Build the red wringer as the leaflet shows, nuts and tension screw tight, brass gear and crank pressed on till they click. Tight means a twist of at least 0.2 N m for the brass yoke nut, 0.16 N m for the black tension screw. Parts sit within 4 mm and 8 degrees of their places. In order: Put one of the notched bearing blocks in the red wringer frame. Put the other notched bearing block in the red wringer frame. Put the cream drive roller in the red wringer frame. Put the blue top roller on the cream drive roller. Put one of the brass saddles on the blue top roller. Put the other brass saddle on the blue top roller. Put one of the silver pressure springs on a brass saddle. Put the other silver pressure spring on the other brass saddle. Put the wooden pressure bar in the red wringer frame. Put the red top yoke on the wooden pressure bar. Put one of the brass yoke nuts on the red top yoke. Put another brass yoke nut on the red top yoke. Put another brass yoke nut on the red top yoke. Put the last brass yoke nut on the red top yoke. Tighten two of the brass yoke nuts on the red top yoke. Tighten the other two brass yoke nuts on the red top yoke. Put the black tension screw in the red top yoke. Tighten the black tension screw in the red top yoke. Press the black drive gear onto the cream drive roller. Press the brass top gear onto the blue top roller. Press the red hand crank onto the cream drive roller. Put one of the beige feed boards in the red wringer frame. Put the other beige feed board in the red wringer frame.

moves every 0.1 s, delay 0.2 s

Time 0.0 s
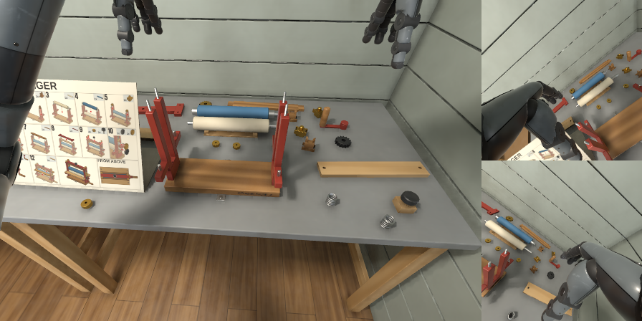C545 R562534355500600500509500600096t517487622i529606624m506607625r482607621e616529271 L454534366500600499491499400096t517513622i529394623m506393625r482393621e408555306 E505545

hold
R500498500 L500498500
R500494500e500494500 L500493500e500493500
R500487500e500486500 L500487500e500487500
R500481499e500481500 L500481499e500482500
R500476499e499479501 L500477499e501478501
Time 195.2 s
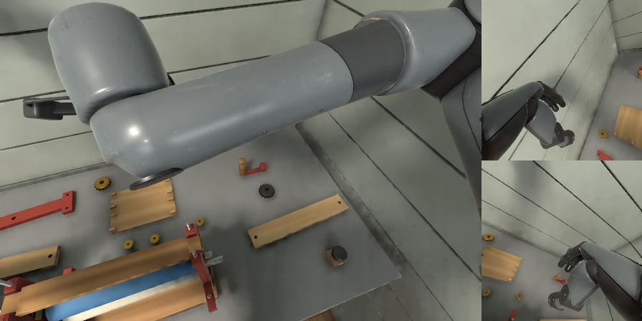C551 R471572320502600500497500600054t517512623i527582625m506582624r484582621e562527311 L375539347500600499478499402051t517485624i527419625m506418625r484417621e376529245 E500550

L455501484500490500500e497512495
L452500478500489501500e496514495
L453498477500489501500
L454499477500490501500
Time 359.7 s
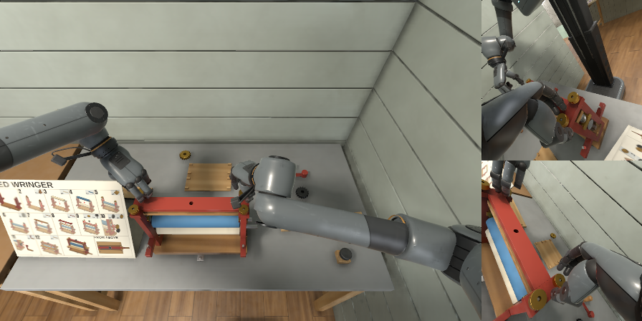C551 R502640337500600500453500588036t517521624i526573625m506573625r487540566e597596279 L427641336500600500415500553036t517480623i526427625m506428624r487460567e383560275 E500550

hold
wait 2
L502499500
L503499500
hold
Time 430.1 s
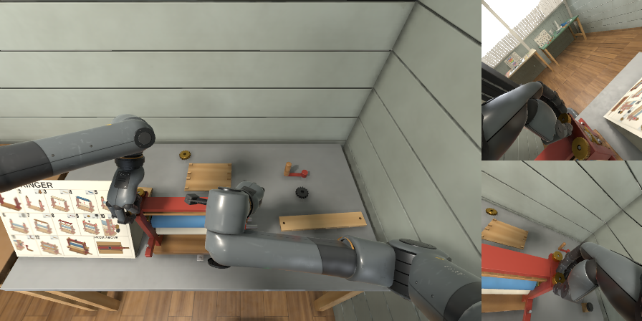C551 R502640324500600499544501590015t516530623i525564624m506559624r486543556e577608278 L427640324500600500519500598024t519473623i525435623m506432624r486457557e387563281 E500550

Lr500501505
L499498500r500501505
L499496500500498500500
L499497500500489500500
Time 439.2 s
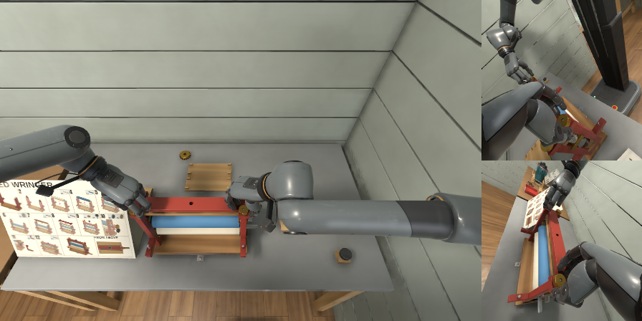C551 R502640323500600499416501554036t517521624i526573625m506573624r487540567e607577284 L428640323500600500405500531035t517479624i526427625m506428625r487460567e377552262 E500550

Lt500495500m500505500
Rt500504500i500495500m500495500 Lt500495500i500505500m500506500
Rt500504500i500495500m500495500 Lt500496500i500505500m500506500
Rt500504500i500495500m500495500 Lt500496500i500505500m500506500
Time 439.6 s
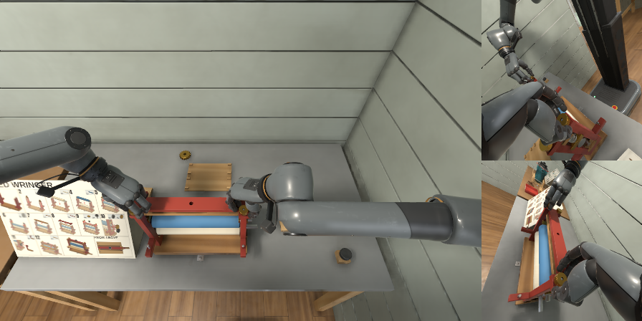C551 R502641323500600499416501554028t517525624i526569625m506569624r487540567e608578283 L428641323500600500405500531027t517475624i525431625m506432625r487460567e377552262 E500550

Rt500504500i500495500m500495500 Lt500501500i499505500m500506500
Rt500502500i500499500m500501500 L500500500i499505500m500500499
Rt501512497i500494498m500495498r500500499 Li499506500m500500499
Rt503525491i499488496m500488495r500500497 Lt500493499i500503499m500505498
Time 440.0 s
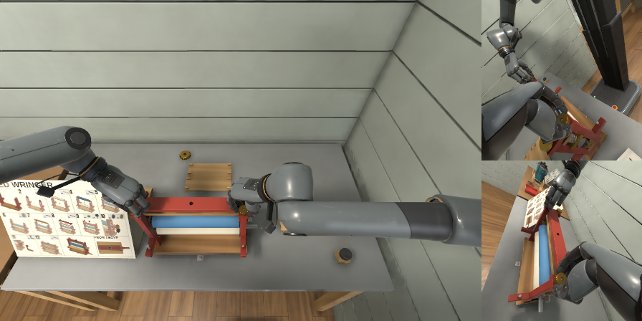C551 R502641323500600499416501554020t517528624i525564625m506565625r487540567e608578283 L428641323500600500405500531020t517473624i525437625m506437626r487460567e377552262 E500550

Rt504534485i499482493m500483492 Lt502480494i499509496m500512496r500500498
Rr500500497 Lt503469488i499514493m500517493r500500497
Rt504532486i498481493m500483492r500500497 Lt503474491i499513495m500514494
Lt502476492r500500497
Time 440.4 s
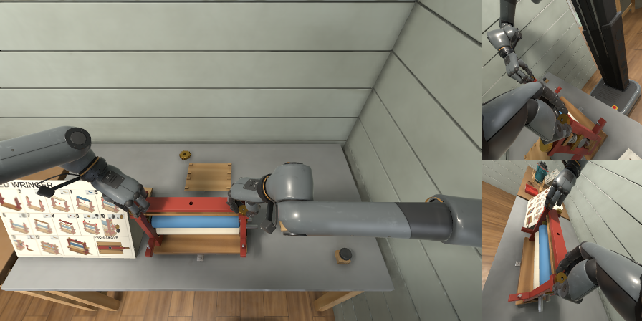C551 R502641323500600499416501554016t516531623i525564624m506564624r487540564e607578283 L428641323500600500405500531017t517472623i525439624m506438625r487460566e376553262 E500550

R500499500500501500500r500500497 L500499501500501500500i499512496r500500497
R500499500500508500500r500500497 L500499501500508500500
R499499501500515500500 L500500501500515500500t502474490i499513495m500515493r500500497
R499499501501518500500r500501497 L500500501500518500500t503471488i499515494m500517492
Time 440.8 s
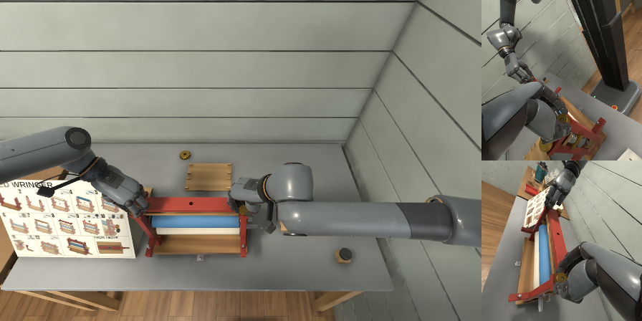C551 R502641323500600499417501556016t516531623i525563624m506564624r487540561e607579282 L428641323500600500406500533016t517471623i525440624m506438625r487460562e377553263 E500550

R499499501501519500500e494516495 L500499500500519500500t503468486i499516493m500518491r500500497
R500499501500519500500 L500499500500520500500t503467486i499517493m500519491r500499497
R500499501500519500500 L500499501500520500500
R500499501500519500500t505533485r500501499 L500499501500519501500t502473490i499513495m500516493e506503513
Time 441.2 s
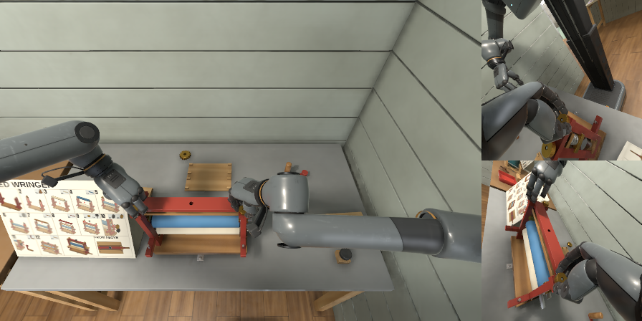C550 R502641323500600500433500574016t516531623i525563624m506563624r487541558e606585280 L428641323500600500416500554015t517470623i525440624m506438625r487460559e378556266 E500550

R500499501501519500500 L500499501500519501500r500499499
R500499501501519500500 L501499501500519500500t503470488i499515495m500518492
R500499501500519500500 L501499501500519500500t503473489i499513495m500516492r500499499
R500499501500519499500e485511502 L500499500500519501500t503470487i499515494m500518491
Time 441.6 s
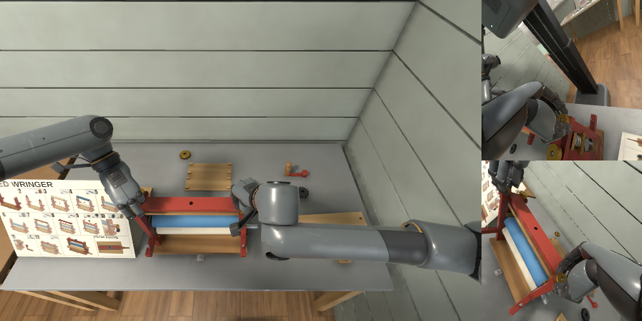C551 R502640323500600500461500592015t516531623i525563624m506563624r486542556e600594278 L427641323500600500439500579015t517471623i525440624m506438625r487458557e381559272 E500550

R500499501500518499500 L500499501500519501500t503467485i499517493m500519490
R500500501500518500500 L500499501500519500500t503469487i499515494m500518491
R501500501500519500500 L500498501500519500500t502475491i499512496m500515493
R501500501500519499500 L500499501500519501500t502472489i499514495m500517492
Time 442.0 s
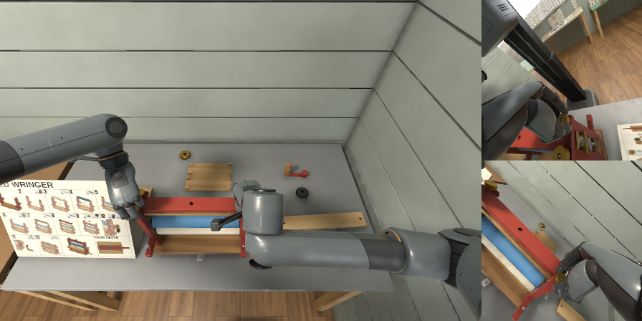C551 R502641324500600499489501599015t516531623i525563624m506563624r486542556e593600278 L427641323500600500464500593015t517470623i525440624m506438625r486457556e384561276 E500550

R501500501500519499500 L500499501500519501500t502468487i499516494m500518491
R501500501500519500500 L500499500500519501500t502467486i499518493m500519490
R501499501500517500500e483508501 L499499500500517500500
R501499501500510499500 L500499500500511500500t499468486
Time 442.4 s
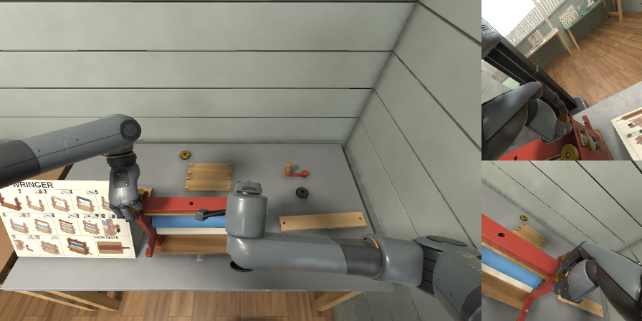C551 R502641324500600499514501599015t517531623i525563624m506563624r486542556e586604278 L427641323500600500488500599015t519470623i525439625m506439625r486457556e386562279 E500550

Li499515493
hold
R501499501500500500500
hold
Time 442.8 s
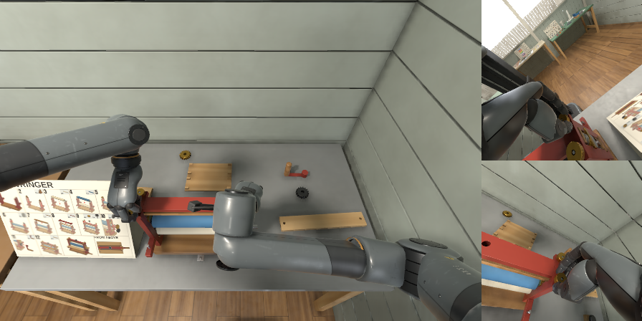C551 R502641324500600499531501595015t517531623i525563624m506563624r486542556e582607278 L427641323500600500505500600014t520470623i525441624m506439625r486457556e387562280 E500550

Lt498467485i499515494
L501498501
hold
hold
Rt503526490i499487495m500488495 Lt498475491i499511496m500515493
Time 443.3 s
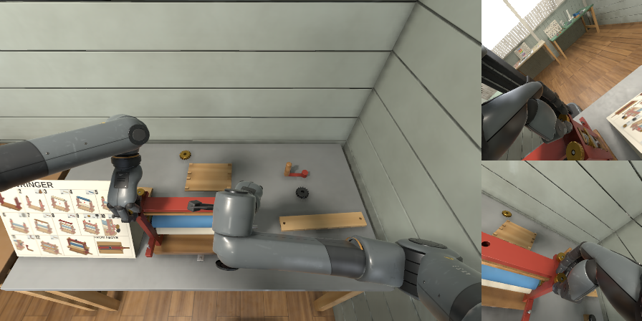C551 R502641324500600499531501595015t517531623i525563624m506563624r486542556e581607278 L427641324500600500505500600014t519470623i525441624m506438625r486457556e387563280 E500550

R501498501t501509498i500495499m500496499 L501497500t499491498i500504499m500506498
R501495501t500499500i500501500m500501500 L501494500t500501500i500499500m500499500
R501493500500498500500t500499500i500501500 L501492501500499500500t500501500i500499500
R501494500500488500500t500499499i500502499m500502499 L501493500500489500500t500501499i500499499m500499499
R501498499500476500500t500500499i500503500m500502500 L502497499500477500500t500502500i500499500m500500499
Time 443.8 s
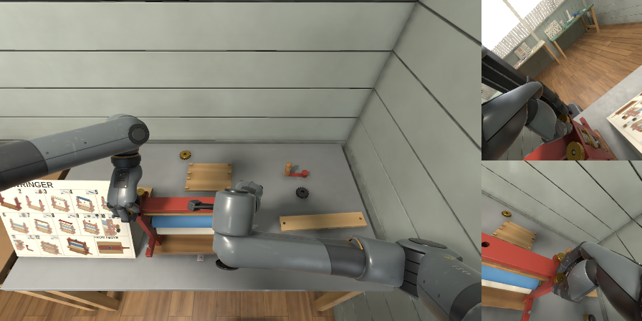C551 R502640324500600499531501595018t517529624i525563625m506564625r486542556e581607278 L427640323500600499505501600017t519471624i525439625m506437625r486457556e387562280 E500550

R501500499500462500500t500495499i501506500m500506500r500499502e538476502 L501500498500463500500t500506500i501494500m500495500r500501502e491493488
R500500499500452500500t500492500i501507500m500507500r500499505 L501500499500452500500t499508500i501490500m500491500r500501505
R500500498499447501500t500494500m500506500r500498506e544459502 L501501499500447499500t498506500i501491500r500502508
R500500497499448501500t500497501r500498506 L501501498500449499500r500502506
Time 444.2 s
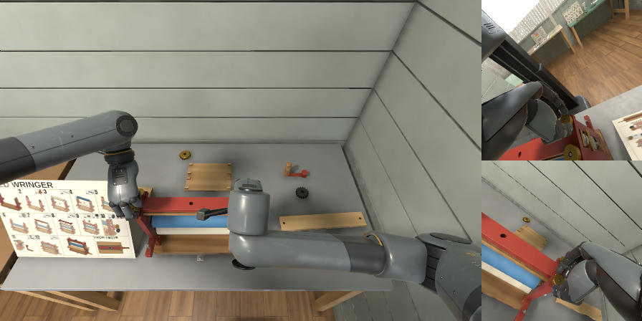C551 R502639324501600500497500600023t517527623i525567624m506566624r487542557e591601279 L427639323500600500471500596021t519473623i525437624m506435625r486458556e384560277 E500550

R501499498500457501500i500501501r500499505 L500500498500458499500r500501505
R501499498500469501500r500500504 L499501499500470499500r500500503
R501502499499484501500 L499503500500484499500t499500500
R501505500499495501500 L500505500
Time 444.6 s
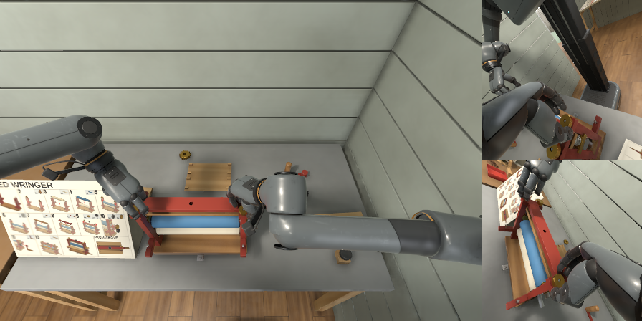C550 R502638324501600501427500568035t517521624i526572625m506572624r487540564e607582282 L428639323499600500412500547035t518479623i526428624m506427625r487460565e377554264 E500550

R500505500r500500501 L500504500500499500500r500500501
R500502500
hold
hold
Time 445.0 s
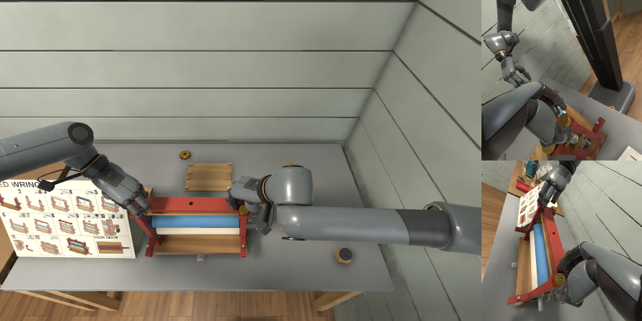C551 R502640323500600500421500561035t517521624i526572625m506572624r487540566e607581281 L428640323500600499408500539035t517479623i526428624m506427625r487460566e377554263 E500550

hold
hold
L500501500
hold
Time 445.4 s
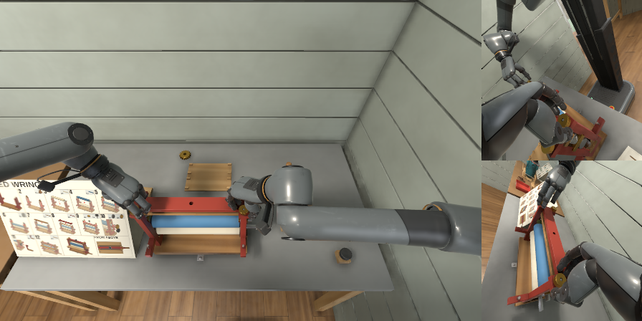C551 R502640323500600500421500561035t517521624i526572625m506572624r487540567e607581281 L428640323500600499408500539035t517479623i526428624m506427625r487460567e377554263 E500550

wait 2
R500501500 L500501500
R500503500t500504500i500496500m500498501 Lt500498500i500502500m500503500
Rt500506500i499493500m500496501 L500501500t500496500i500504500m500505500
Lt500496500m500505500
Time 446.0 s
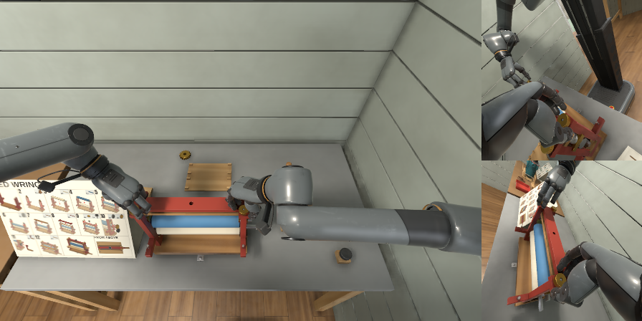C551 R502640323500600500421500562035t517521624i526572625m506572624r487540567e607581281 L428641323500600499408500539035t517479623i526428624m506427625r487460567e377554263 E500550

Rt500505500i499493500m500494500 Lt500496500i500504500m500505500
Rt500505500i499493500m500494500 Lt500497500i500504500m500505500
Ri499493500m500494500 Lt500497500i500504500m500505500
Rt500500499i500497499m500494499 L500500500t500497500i500504500m500505500
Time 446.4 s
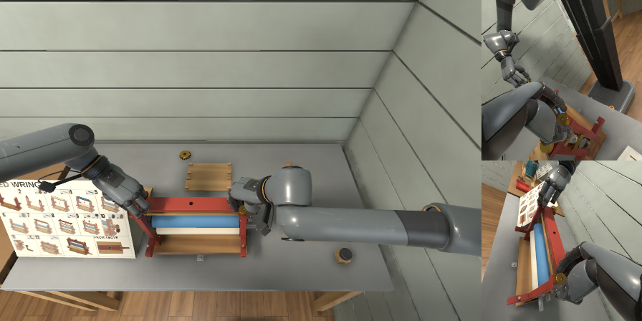C551 R502641323500600500421500561022t517527624i525564625m506567625r487540567e607581281 L428641323500600499408500539025t517475623i525432624m506433625r487460567e377554263 E500550

Rt501508498i499494498m500496498 Lt500497500i500504500m500500499
Rt502522493i499487495m500491495r500500498 Lt500501500i500504500m500500499
Rt504534487i498481493m500485493r500500497 Li500504500
Rt504535484i498480492m500484492 Lt500494499i500502499m500505499
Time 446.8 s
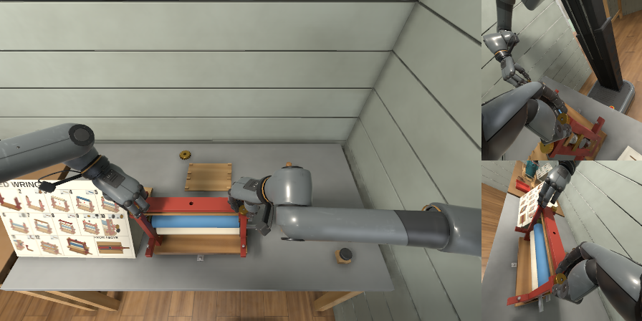C551 R502641323500600500421500561018t517528624i525562625m506564625r487540567e607581281 L428641323500600499408500539020t517472623i525437625m506435625r487460567e377554263 E500550

Ri498480492m500483492r500500497 Lt502480495i499508497m500510497r500500497
Rr500500497 Lt502478494i499509497m500511496
Rt504533485 Lt502478492i499510496m500512495r500500497
R500500501500501500500r500500497 L500500500500501500500t502477492i499511496m500513495r500500497
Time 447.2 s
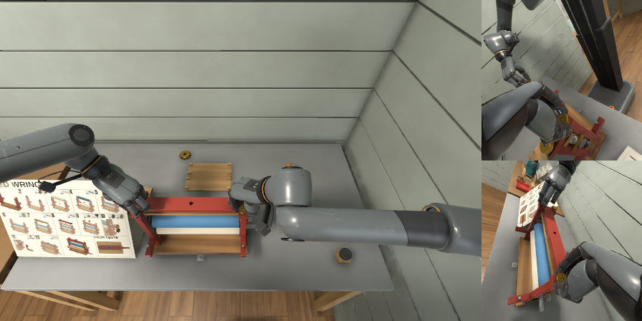C551 R502641323500600500421500562015t517531623i525562625m506563624r487540563e607581281 L428641323500600499408500539017t517470623i525438624m506436625r487460565e377554263 E500550

R500500501500508500500 L500499500500509500500t503476491i499513496m500515494r500500497
R501500501500516500500e495512496 L500499500500517500500t503475491i499513496e504503511
R501500501500520500500r500501497 L500499500500519500500r500500497
R501500501500520499500 L500498500500520501500t502473490i499513495
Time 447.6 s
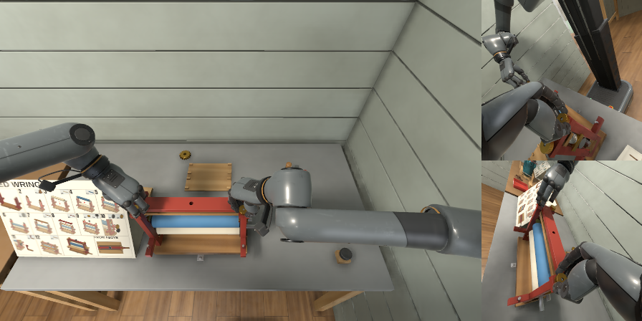C550 R502641323500600500427500568015t516531623i525561625m506563624r487540560e606584280 L428641323500600500412500547016t517470623i525439624m506437625r487460562e378555266 E500550

R501500501500520499500 L500499500500521501500t501471488i499516494m500516493r500499497
R501500501500521500500 L500499500500520500500t500467486i499517493m500516492
R501500501500521500500r500502499 L499498500500520500500t499467485i499518493m500516492r500499498
R501500501500520499500 L500498501500521500500r500499499
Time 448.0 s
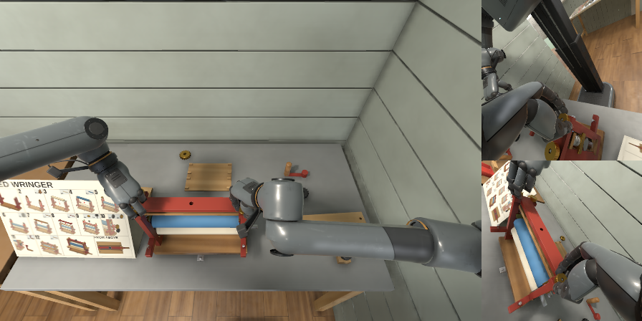C551 R502641323500600500447500585015t516531623i525561625m506563624r487541557e603590278 L428641323500600500428500569015t521469623i525438625m506439624r487459559e380557270 E500550

R501500501500520499500e484513501 L501498501500521501500t498469485i499515494m500518491r500499499
R502500501500520499500 L500498501500520501500
R502500501500520499500 L500498501500520501500t495470486r500499499
R502500501500521499500 L500498501501521500500
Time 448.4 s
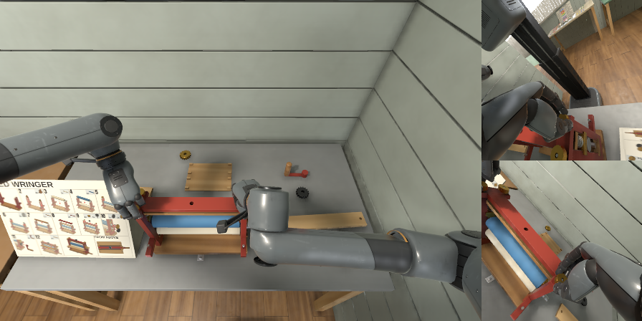C551 R502641324500600500480500598015t515531623i525560625m506564624r486543556e595599277 L428641323500600499455501589012t524467623i525441624m506438624r487458557e384561275 E500550

R502500501500520500500 L504498503501521500500t494475489i499509497m500520490
R503500500500519500500t508534485e482511501 L506498503500519500500t494478490i500505498
R503500500500512500500 L506498503501512500500t500474487i499508497m500520491
L507498502501505500500e502497504
